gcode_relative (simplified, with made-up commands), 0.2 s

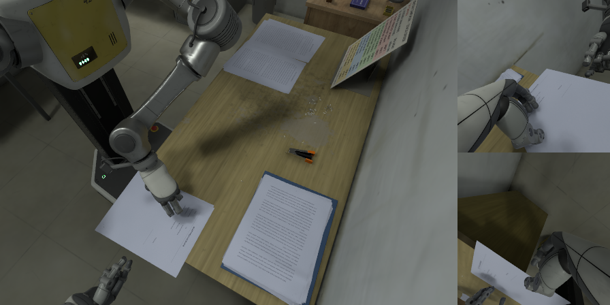R 531 -389 2, -12 99 0, 0 0 -100, 14, tips 15 29 134, 17 72 135, 7 47 80, -11 43 71. L 520 -200 34, 0 0 -100, -98 21 0, 43, tips 14 -21 134, 26 -80 136, 7 -81 135, -10 -44 71. Base. Camera 829 -322 761, -30 43 -85, 82 57 0

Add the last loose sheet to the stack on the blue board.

T2 G91 G1 X-0.5 Y0.9 Z1.0 A0.0 B0.0 C0.0 S43.3
